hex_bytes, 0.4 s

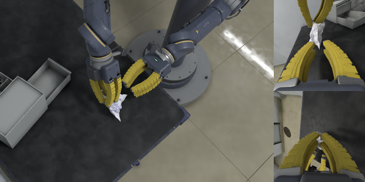R 37 1013 469, 20 87 -45, -69 45 56, 2. L 106 1056 540, -72 24 -65, -62 21 76, 25. Camera 1115, 11 89 45, 99 -12 0

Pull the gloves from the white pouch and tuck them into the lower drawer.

7FF7FE801800800800FFF7F27F991E7F87F37EADAB
